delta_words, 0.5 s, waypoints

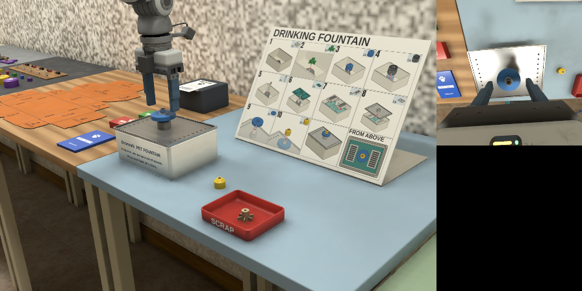R -143 303 1049, -1 100 0, 72 0 -69, 72. Camera 444, -2 37 93, 100 6 0

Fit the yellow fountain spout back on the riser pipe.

R right 50 near 60 tipaway 0 close 32
